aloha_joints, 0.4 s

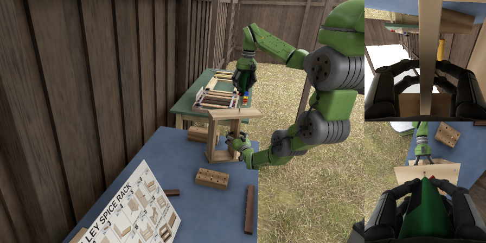R joints -29 60 28 23 125 141 76, 622 109 421, 3 2 -100, 20 98 2, 18, tips 20 -16 145, 18 18 145, -18 18 145, -18 -18 145. L joints -10 -1 33 18 -12 48 -103, 653 104 139, 99 -16 2, 16 99 0, 9, tips 18 12 130, 18 -13 130, -18 -13 131, -18 13 131. Torso joints 844. Base. Camera -370 797 790, 84 -32 -43, -34 -94 3
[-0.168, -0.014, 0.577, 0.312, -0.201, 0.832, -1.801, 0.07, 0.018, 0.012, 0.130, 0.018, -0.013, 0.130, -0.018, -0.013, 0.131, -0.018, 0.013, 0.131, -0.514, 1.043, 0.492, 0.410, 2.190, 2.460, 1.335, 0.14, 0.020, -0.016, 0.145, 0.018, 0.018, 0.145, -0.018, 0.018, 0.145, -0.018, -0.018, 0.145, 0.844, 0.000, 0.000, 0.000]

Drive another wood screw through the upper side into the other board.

[-0.169, -0.021, 0.588, 0.313, -0.195, 0.819, -1.797, 0.00, 0.018, -0.008, 0.114, 0.019, 0.019, 0.093, -0.017, 0.020, 0.104, -0.017, -0.019, 0.106, -0.513, 1.025, 0.464, 0.433, 2.210, 2.433, 1.359, 0.02, 0.019, 0.013, 0.129, 0.019, -0.024, 0.118, -0.017, -0.024, 0.119, -0.017, 0.023, 0.120, 0.844, 0.000, 0.000, 0.000]
